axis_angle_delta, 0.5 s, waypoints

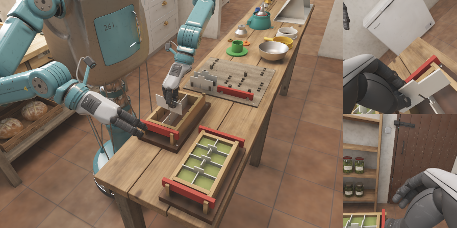R 558 -341 1059, 37 51 -78, 92 -29 24, 30, tips 15 24 124, 24 70 125, 6 69 125. L 464 -92 936, 0 0 -100, -16 99 0, 0, tips 15 -39 125, 24 -52 126, 6 -55 125. Base. Camera 939 -640 1479, -51 58 -63, 78 62 -6

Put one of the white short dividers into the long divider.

right position: 0.0 0.0 0.0; gripper: 3.0; thumb: 0.0 0.1 0.0; index: 0.0 0.0 0.0; middle: 0.0 0.0 0.0
left position: 0.0 -0.1 -1.4; rotation: 0.95 0.24 0.18 0.4; thumb: 0.1 -0.7 -0.2; index: -0.1 0.4 -0.2; middle: 0.0 0.2 0.0
base: 0.0 0.0 0.0
